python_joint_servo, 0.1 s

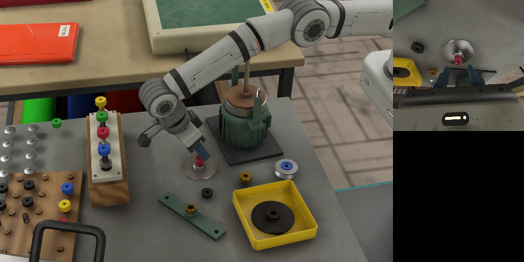R joints -12 72 41 -3 95 -7, 692 127 63, -44 -15 -88, 33 -94 0, 45. Torso joints 488. Base. Camera 920 1184 1020, -16 -75 -64, -98 21 0
arm.servo_j([-0.216, 1.253, 0.711, -0.054, 1.661, -0.117])
arm.gripper.move(0.045)
torso.move(0.488)
base.move(0.000, 0.000, 0.000)

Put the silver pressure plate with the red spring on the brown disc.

arm.servo_j([-0.216, 1.260, 0.708, -0.054, 1.656, -0.117])
